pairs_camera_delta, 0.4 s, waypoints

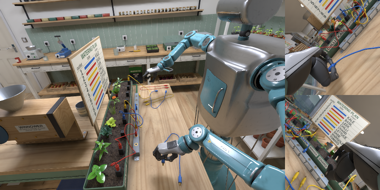R 37 -98 1038, -37 85 37, -87 -18 -45, 12, tips 18 28 106, 17 66 108, 6 43 74. L 91 294 608, -12 86 49, 99 15 -2, 0, tips 18 -36 106, 19 -58 108, 7 -45 62. Base. Camera 652, -7 -84 -54

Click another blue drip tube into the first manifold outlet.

R: position x=+0 y=+0 z=+0 thumb thumb_x=+0 thumb_y=+0 thumb_z=+0 index index_x=+0 index_y=+0 index_z=+0 middle middle_x=-1 middle_y=+0 middle_z=+0 | L: position x=-43 y=-38 z=+35 rotation rx=+29.4 ry=-9.8 rz=-2.9 grip=-1 thumb thumb_x=+3 thumb_y=-23 thumb_z=-15 index index_x=+5 index_y=+24 index_z=-18 middle middle_x=+0 middle_y=-1 middle_z=+0 | base forward=+0 left=+0 turn_left=+0.0
